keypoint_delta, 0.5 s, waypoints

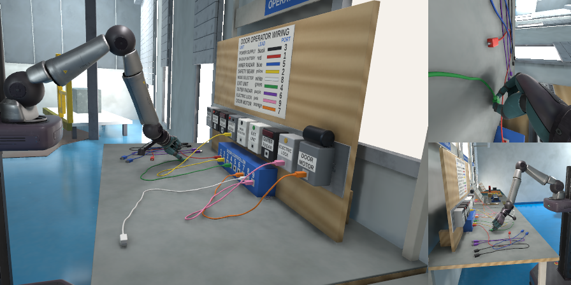R -129 371 1349, 70 68 21, -29 0 96, 2, tips 15 34 124, 16 60 126, 7 44 63, -10 42 57, -22 41 51. Base. Camera 392, 1 21 98, 100 -6 0

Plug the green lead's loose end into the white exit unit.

R446427481498499507500499498t502517494i502483494m500501499r499501499l500500500 B500500500
